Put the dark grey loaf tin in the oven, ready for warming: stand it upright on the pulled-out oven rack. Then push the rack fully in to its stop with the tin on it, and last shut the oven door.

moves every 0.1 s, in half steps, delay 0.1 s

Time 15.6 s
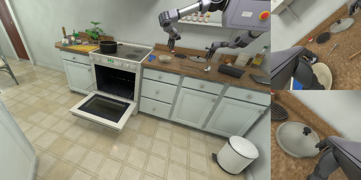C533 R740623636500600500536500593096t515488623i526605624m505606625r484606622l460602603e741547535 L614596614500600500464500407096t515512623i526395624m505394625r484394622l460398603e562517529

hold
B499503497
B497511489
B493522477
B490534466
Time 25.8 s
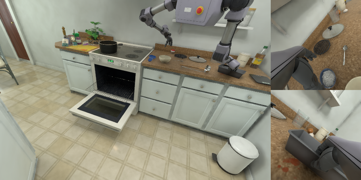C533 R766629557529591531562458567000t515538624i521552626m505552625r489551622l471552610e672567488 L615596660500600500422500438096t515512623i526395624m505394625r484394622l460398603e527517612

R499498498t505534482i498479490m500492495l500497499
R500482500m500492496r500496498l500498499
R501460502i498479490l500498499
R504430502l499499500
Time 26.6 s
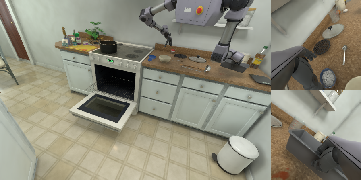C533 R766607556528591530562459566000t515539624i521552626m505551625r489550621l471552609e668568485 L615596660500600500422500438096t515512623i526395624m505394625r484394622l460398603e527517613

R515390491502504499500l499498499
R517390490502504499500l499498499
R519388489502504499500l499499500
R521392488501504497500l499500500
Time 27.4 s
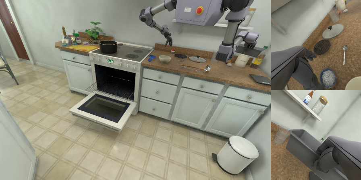C533 R772566551530591529566458563000t515539624i521552626m505551625r489550621l471551609e679566486 L615596660500600500422500438096t515512623i526395624m505394625r484394622l460398603e527517612

R502486499r500496498l499498499
Rl498499500
Rl498500500
Rr500497499l498499500
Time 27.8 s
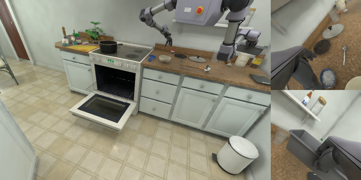C533 R773564551530591529566459563000t515539624i521552626m505551625r489550621l471551609e680566486 L615596660500600500422500438096t515512623i526395624m505394625r484394622l460398603e527517612

Rl498498500
R503498501l498499500
Rr500496498l498498499
Rl498498499
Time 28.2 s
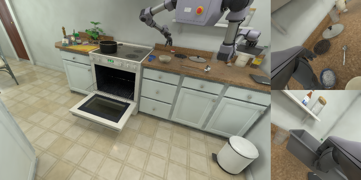C533 R773565551530591529566459563000t515539624i521552626m505551625r489550622l471551609e680566486 L615596660500600500422500438096t515512623i526395624m505394625r484394622l460398603e527517612

Rl498499500
Rl498500500
Rl498499500
Rl498499500
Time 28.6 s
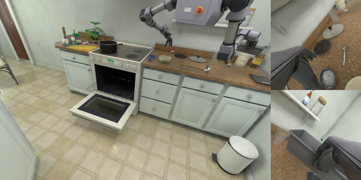C533 R773565551530591529566458563000t515539624i521552626m505551625r489550621l471551609e680566486 L615596660500600500422500438096t515512623i526395624m505394625r484394622l460398603e527517612

Rl498499500 B498502501
Rl498499500 B495505502
Rl497498499 B492509503
Rl497498499 B490512504
Rl497499500 B487515505
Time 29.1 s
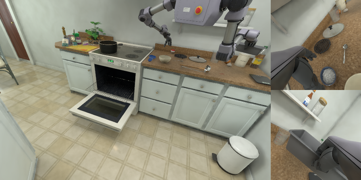C533 R769564553530591529566459563000t515539624i521552626m505551625r489550621l471551609e676566488 L610596661500600500422500437096t515512623i526395624m505394625r484394622l460398603e522517612

Rr500497499l497500500 B484518505
Rl497500500 B482521506
Rl497499500 B480523507
Rr500496498l497500500 B477526509
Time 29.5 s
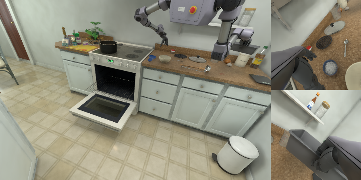C533 R758565558529591529565459564000t515539624i521552626m505551625r489550622l471552609e665566491 L597596662500600500423500436096t515512623i526395624m505394625r484394622l460398603e509517613

Rl497499500 B474529509
B472532510
B471533511
R502496499502500496500 B468536512
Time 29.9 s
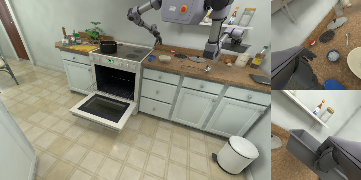C533 R740564565529591530563459566000t515539624i521552626m505551625r489550621l471552609e648566495 L576596665500600500425500434096t515512623i526395624m505394625r484394622l460398603e488517613

B466538512
R500498500502500499500 B464540513
B462542513
B460545514
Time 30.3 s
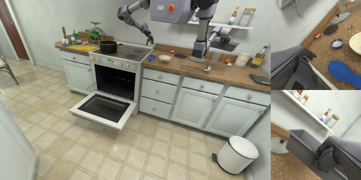C533 R716564573528591532560458568000t515539624i521552626m505551625r489550621l471552609e626566500 L549596667500600500428500431096t515512623i526395624m505394625r484394622l460398603e462517611

B458547515
R500496500 B457548516
B456549516
B455550516
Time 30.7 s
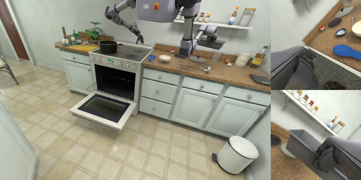C533 R686564582526591533557458571000t515539624i521552626m505551625r489550621l471552609e599566505 L514596668500600500431500428096t515512623i526395624m505394625r484394622l460398603e430517608

B453552516
B451554517
B451555518
B450556518
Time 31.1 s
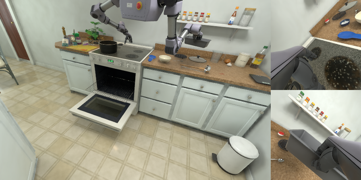C533 R652564590525591534553458573000t515539624i521552626m505551625r489550621l471552609e569566509 L477596667500600500435500424096t515512623i526395624m505394625r484394622l460398603e395517604

B450556518
B449557518
Rm500493497 B449556518
B449557518
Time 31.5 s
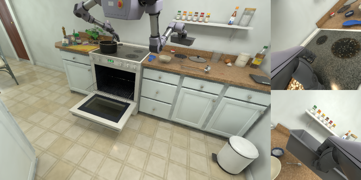C533 R616564597523591536549458576000t515539624i521552626m505551625r489550621l471552609e537566511 L436596665500600500439500421096t515512623i526395624m505394625r484394622l460398603e358517597

B449557518
B450556518
B449557518
B450556518
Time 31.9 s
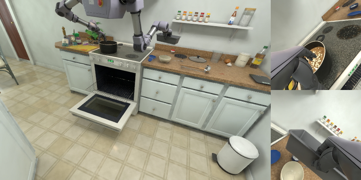C533 R578564602521591537545458579000t515539624i521552626m505551625r489550621l471552609e504566512 L395596660500600500443500418096t515512623i526395624m505394625r484394622l460398603e320517587

B450555518
B450555518
B451554517
B452554517
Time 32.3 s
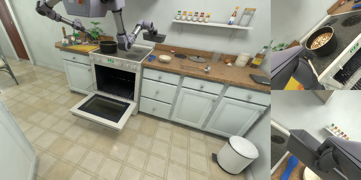C533 R542564605519591538541458581000t515539624i521552626m505551625r489550621l471552609e473566511 L356596653500600500448500415096t515512623i526395624m505394625r484394622l460398603e285517576

B454552517
B455550516
B455550516
B457547515
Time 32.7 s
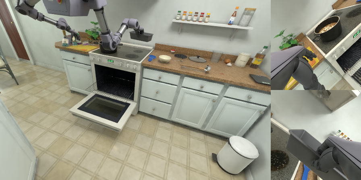C533 R507564606517591539536458583000t515539624i521552626m505551625r489550621l471552609e443566509 L319596644500600500452500412096t515512623i526395624m505394625r484394622l460398603e253517565

B459545515
B461544514
B463543513
B464541513
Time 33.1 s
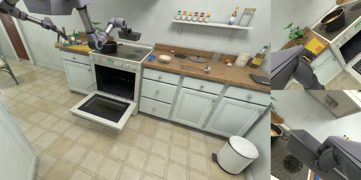C533 R478565605515591539533458585000t515539624i521552626m505551625r489550621l471552609e419566506 L288596635500600500456500410096t515512623i526395624m505394625r484394622l460398603e226517553

B465539513
B468535511
B471533510
B473531510
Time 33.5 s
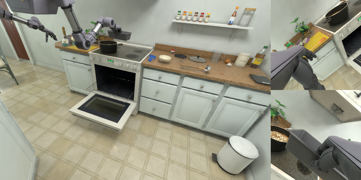C533 R453564603514591540530458586000t515539624i521552626m505551625r489550621l471552609e398566502 L263596627500600500459500409096t515512623i526395624m505394625r484394622l460398603e204517543

B474529510
B477526508
B479523507
B483520506
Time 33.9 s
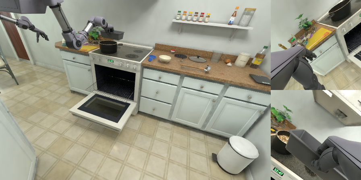C533 R435565602513591540528458586000t515539624i521552626m505551625r489550621l471552609e384566499 L243596620500600500462500408096t515512623i526395624m505394625r484394622l460398603e188517535

B485518506
B487515505
B490511504
B493508502
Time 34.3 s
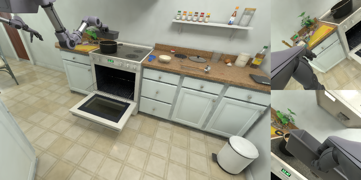C533 R424564601512591541526458587000t515539624i521552626m505551625r489550621l471552609e375566497 L233596616500600500463500407096t515512623i526395624m505394625r484394622l460398603e179517530

B495505501
hold
hold
hold
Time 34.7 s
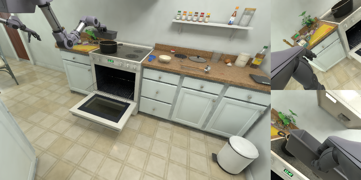C533 R421564600512591541526458587000t515539624i521552626m505551625r489550621l471552609e374566497 L230596615500600500463500407096t515512623i526395624m505394625r484394622l460398603e178517529

hold
hold
R500498500
R500502500 L500504500e500504500
R500510500e500512500 L500512500e500512500
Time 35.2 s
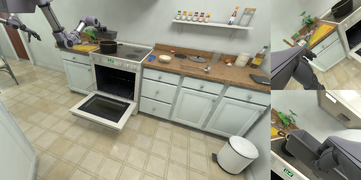C533 R421564600512591541526458587000t515539624i521552626m505551625r489550621l471552609e374566497 L230596615500600500463500407096t515512623i526395624m505394625r484394622l460398603e178517529

R500516500e501520502 L500518500e500518500
R500520500e501526502 L501524502e499524503
R500526500e501532502 L501530502e500530500
R500534500e500538500 L501536502e500538500
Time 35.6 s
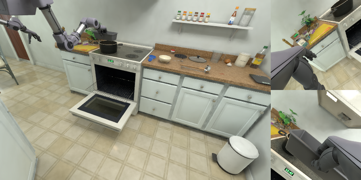C533 R421569600512591541526458587000t515539624i521552626m505551625r489550621l471552609e373572497 L230601615500600500463500407096t515512623i526395624m505394625r484394622l460398603e178522529

R500540500e500540500 L500542500e502546496
R500546500e499542498 L500548500e507560491
R502548499e500542496 L502552499e511566487
R502544499e501542497 L503546501e507558491
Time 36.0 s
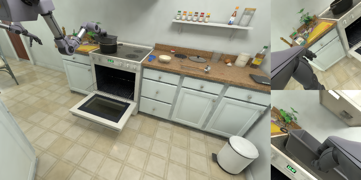C533 R421579600512591540526458587000t515539624i521552626m505551625r489550621l471552609e373581496 L230610615500600500464500407096t515512623i526395624m505394625r484394622l460398603e179535528

R500540500e500542500 L501544502e502548496
R498538501e501542502 L500542500e498540501
R500540500e500542500 L500542500e500542500
R500536500e500540500 L501538502e498538501
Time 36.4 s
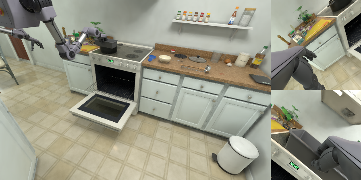C533 R421589600512591540526458587000t515539624i521552626m505551625r489550621l471552609e373590496 L230620615500600500463500407096t515512623i526395624m505394625r484394622l460398603e179544527

R502540499e500542500 L500542500e500542500
R500536500e501542502 L500540500e498538501
R500538500e501540502 L500540500e500540500
R501536502e501540502 L501540502e500540500
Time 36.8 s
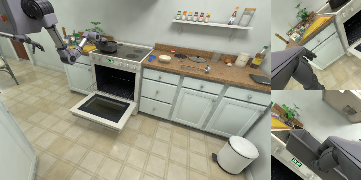C533 R421597600512591540526458587000t515539624i521552626m505551625r489550621l471552609e373599496 L230629615500600500463500407096t515512623i526395624m505394625r484394622l460398603e179553527

R500540500e500542500 L500544500e502546499
R500538500e500542500 L500540500e500542500
R500538500e500540500 L500540500e500540500
R500536500e500540500 L501538502e500538500
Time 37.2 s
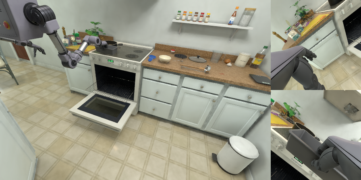C533 R421606600512591541526458587000t515539624i521552626m505551625r489550621l471552609e373607496 L230638615500600500464500407096t515512623i526395624m505394625r484394622l460398603e179562527

R500538500e500542500 L501540502e500540500
R502536499e501540502 L502538499e498538501
R500536500e501540502 L500540500e498538501
R500540500e500542500 L500544500e502546499
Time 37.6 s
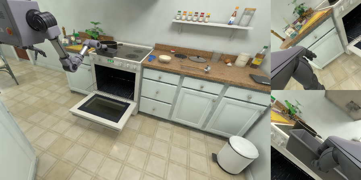C533 R421615600512591541526458587000t515539624i521552626m505551625r489550621l471552609e373616496 L230646615500600500463500407096t515512623i526395624m505394625r484394622l460398603e179571527

R500540500e500542500 L501542502e502546499
R500538500e500542500 L501540502e498540501
R501540502e500542500 L501542502e500544500
R500538500e500540500 L500542500e500542500
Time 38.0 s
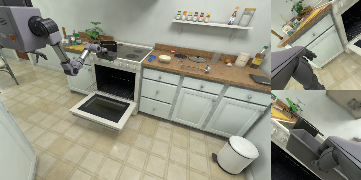C533 R421624600512591541526458587000t515539624i521552626m505551625r489550621l471552609e373625496 L230656615500600500463500407096t515512623i526395624m505394625r484394622l460398603e180580527

R502536499i498480491m500493496r500497499e500540500 L502540499e498536501
R500538500e500542500 L500540500e498538501
R500540500e500542500 L501542502e502544499
R500542500e500544500 L501544502e502546499
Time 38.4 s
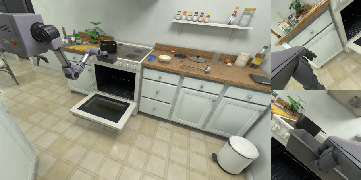C533 R421633600512591541526458587000t515539624i521552626m505551625r489550622l471552609e373635496 L230665615500600500463500407096t515512623i526395624m505394625r484394622l460398603e180589527

R502540499e500542500 L500542500e500542500
R501538502e500540500 L500542500e500540500
R500538500e500540500 L500540500e498538501
R500538500e500542500 L500540500e500542500
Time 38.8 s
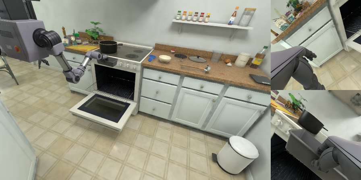C533 R421642600512591541526458587000t515539624i521552626m505551625r489550622l471552609e373644496 L230674615500600500463500407096t515512623i526395624m505394625r484394622l460398603e179598527

R500536500e500540500 L501538502e498538501
R500536500e501542502 L501540502e498538501
R500538500e500542500 L500542500e500542500
R500540500e500540500 L500542500e500542500
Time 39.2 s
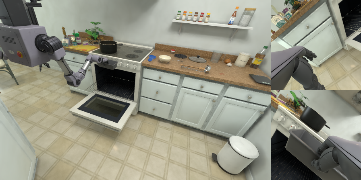C533 R421651600512591541526458587000t515539624i521552626m505551625r489550622l471552609e373652496 L230683615500600500463500407096t515512623i526395624m505394625r484394622l460398603e179607527

R500542500e500542500 L502542499e502544499
R500536500e501540502 L501538502e498538501
R501530502e502540503 L501534502e495528508
R501526502e503540505 L500530500e489512516
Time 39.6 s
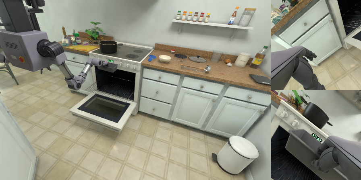C533 R421660600512591541526458587000t515539624i521552626m505551625r489550622l471552609e373661496 L230691615500600500463500407096t515512623i526395624m505394625r484394622l460398603e179615528

R500520500e502530503 L500522500e491508512
R500514500e500518500 L501514502e498510504
R502506499e500508500 L501508502e500510500
hold
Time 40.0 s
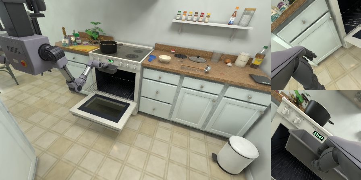C533 R421664600512591541526458587000t515539624i521552626m505551625r489550622l471552609e374666497 L230695615500600500463500407096t515512623i526395624m505394625r484394622l460398603e178616530

hold
hold
R500502500 L500502500
R500506500e500508500 L500508500e501508497
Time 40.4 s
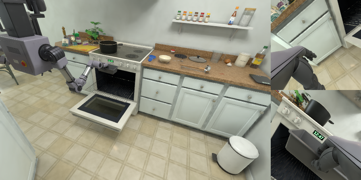C533 R421664600512591541526458587000t515539624i521552626m505551625r489550622l471552609e374666497 L230696615500600500463500407096t515512623i526395624m505394625r484394622l460398603e178617530

R500516500e500518500 L500518500e500518500
R500524500e501528502 L500528500e500526500
R500532500e501536502 L500536500e500536500
R500538500e500540500 L503542501e502548496
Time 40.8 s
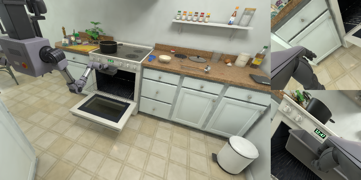C533 R421670600512591540526458587000t515539624i521552626m505551625r489550622l471552609e374671497 L230701615500600500463500407096t515512623i526395624m505394625r484394622l460398603e178622529

R501548502e499544498 L503550501e507564489
R502550499e498542497 L500550500e509564488
R502544499e498540497 L500546500e507554491
R500538500e500540500 L501542502e502546496
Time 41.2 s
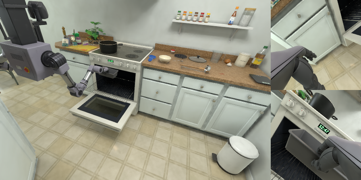C533 R421681600512591540526458587000t515539624i521552626m505551625r489550622l471552609e373680496 L230712615500600500463500407096t515512623i526395624m505394625r484394622l460398603e179635527

R501538502e501542502 L501542502e500542500
R501538502e500542500 L501542502e498540501
R500540500e500542500 L500542500e500544500
R500538500e500540500 L500540500e500540500
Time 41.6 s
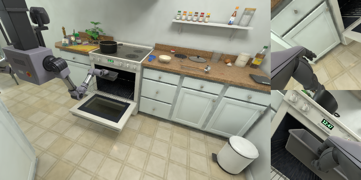C533 R421690600512591541526458587000t515539624i521552626m505551625r489550622l471552609e373690496 L230721615500600500463500407096t515512623i526395624m505394625r484394622l460398603e179644527

R500536500e500540500 L500538500e498536501
R500538500e500540500 L501542502e502542499
R500538500e500542500 L503540501e500542500
R500540500e500542500 L502544499e500544500
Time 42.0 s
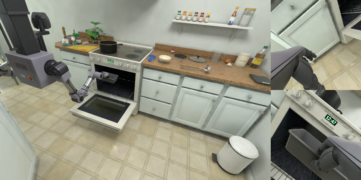C533 R421698600512591541526458587000t515539624i521552626m505551625r489550622l471552609e373698496 L230730615500600500464500407096t515512623i526395624m505394625r484394622l460398603e179653527

R500540500e500542500 L500544500e502544499
R500538500e500540500 L501540502e500540500
R501538502t505532483r500496498l500498499e500540500 L501540502e500540500
R501538502e500542500 L500542500e500540500
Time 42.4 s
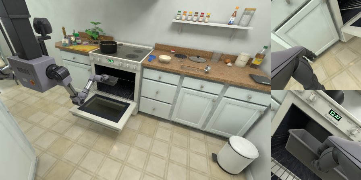C533 R421707600512591541526458587000t515539624i521552626m505551625r489550622l471552609e373708496 L230739615500600500463500407096t515512623i526395624m505394625r484394622l460398603e180662527

R502538499e500542500 L500540500e498538501
R502536499l499500500e502540499 L501538502e499536503
R500538500e500540500 L501540502e500540500
R500540500e500542500 L501542502e502544499
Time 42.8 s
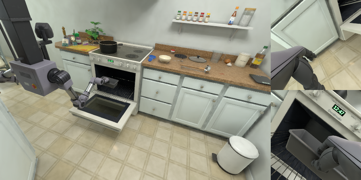C533 R421716600512591541526458587000t515539624i521552626m505551625r489550622l471552608e373716496 L230748615500600500463500407096t515512623i526395624m505394625r484394622l460398603e179671527

R500540500e500542500 L500542500e500542500
R500540500e500542500 L500542500e500542500
R500536500e501542502 L500538500e498536504
R500528500e502540503 L501530502e491518512
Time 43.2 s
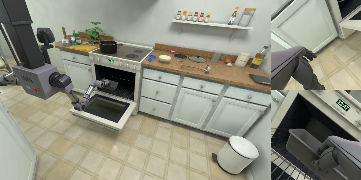C533 R421725600512591541526458587000t515539624i521552626m505551625r489550622l471552608e373725496 L230756615500600500463500407096t515512623i526395624m505394625r484394622l460398603e179679528

R501518502e503532505 L501522502e489506516
R501508502e502518503 L501512502e493502509
Le500502500
hold
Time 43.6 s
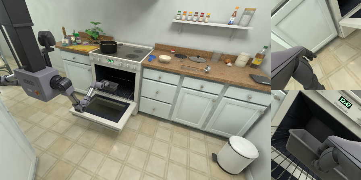C533 R421728600512591541526458587000t515539624i521552626m505551625r489550622l471552608e374730497 L230759615500600500463500407096t515512623i526395624m505394625r484394622l460398603e178680530

hold
hold
hold
R501516506500500500500
R503532510
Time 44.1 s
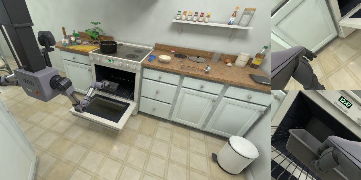C533 R421728600512591541526458587000t515539624i521552626m505551625r489550622l471552608e373730497 L230759615500600500463500407096t515512623i526395624m505394625r484394622l460398603e178680530

R503540510497500499500l499501500
R503536510
R504528507
R501518502
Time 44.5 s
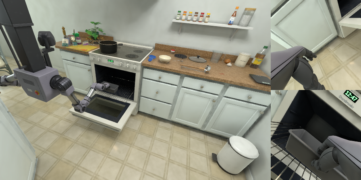C533 R422737602512592539526460588000t515539624i521552626m505551625r489550622l471553608e373730497 L230760615500600500463500407096t515512623i526395624m505394625r484394622l460398603e178680530

R502508499l499501500
hold
hold
hold
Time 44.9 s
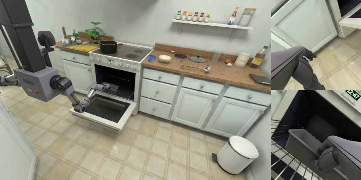C533 R422739602512591539526460588000t515539624i521552626m505551625r489550622l470554608e372730496 L230760615500600500463500407096t515512623i526395624m505394625r484394622l460398603e178681530

R500502500500500500500t502517493i499490496m500496498r500498499
Rt500501500i500499500m500499500r500499500
R500500500t500499500i500501500m500501500r500501500
Rl500501500
Rt500500499i500502500m500501499r500502500l500502500
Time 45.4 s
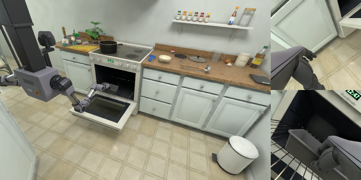C533 R422738602512592539526460588002t515536625i521554627m505552625r489551622l470554608e372730497 L230760615500600500463500407096t515512623i526395624m505394625r484394622l460398603e178681530

Ri500501499m500502500
Rt500498499i501506499m500506500r500505500l499505500
Rt500494500i501513498m500509501r499511500l498508501
Rt500489500i502515497m500511500r499509499l498511501
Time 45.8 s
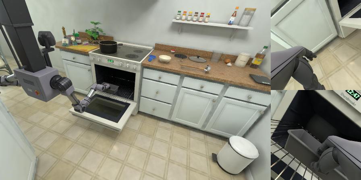C533 R422739602512592539526460588006t515534624i521555626m505556625r489554622l470558608e372730496 L230760615500600500463500407096t515512623i526395624m505394625r484394622l460398603e178681530

Rt500488500i501513499m500512500r499511500l497512501
Rt500489500i501509501m500512500r499510500l497513500
Rt500490500i501508501m500512500r499511500l497512500
Rt500492500i501507500m500509500r499511500l498509500
